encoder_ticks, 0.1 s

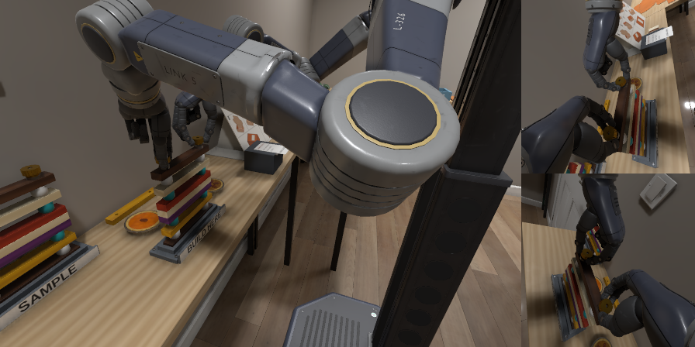R joints -15 54 -55 77 26 -76 30, 459 196 214, -1 0 -100, 74 67 -1, 18, tips 15 31 124, 24 64 125, 6 64 125, -10 41 57, -22 41 52. L joints 78 58 -75 92 84 -78 -46, 459 317 213, 0 0 -100, -61 79 0, 18, tips 16 -30 124, 24 -62 125, 6 -63 125, -10 -41 57, -22 -41 52. Torso joints 740. Base. Camera 131 685 412, 31 -84 -44, -94 -35 2
1877,2660,1423,2922,2347,1182,2385,18,15,31,124,24,64,125,6,64,125,-10,41,57,-22,41,52,2934,2711,1196,3100,3004,1161,1527,18,16,-30,124,24,-62,125,6,-63,125,-10,-41,57,-22,-41,52,740,0,0,2048

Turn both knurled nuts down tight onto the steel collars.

1779,2668,1442,2886,2171,1041,2706,3,17,44,120,23,56,123,6,58,123,-10,42,56,-21,41,52,2834,2762,1219,2956,3131,1034,1232,3,15,-43,121,23,-57,124,6,-56,123,-10,-42,56,-21,-41,52,740,0,0,2048
